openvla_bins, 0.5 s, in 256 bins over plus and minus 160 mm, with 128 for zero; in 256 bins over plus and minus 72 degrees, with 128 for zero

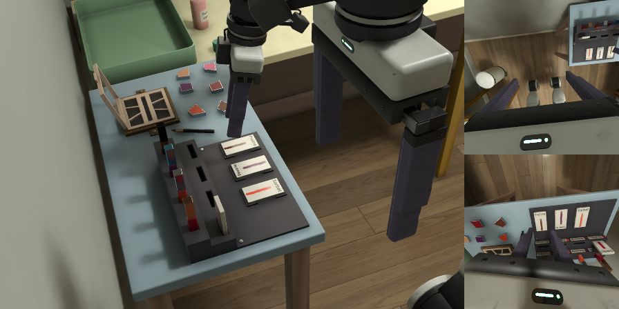R 3 -60 979, -12 77 63, 6 64 -77, 46. L 125 19 524, 9 73 68, -34 -62 71, 128. Base. Camera 691, -9 -73 -68

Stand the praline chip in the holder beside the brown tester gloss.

137 140 142 130 109 117 92 128 128 128 128 128 128 255 128 128 128
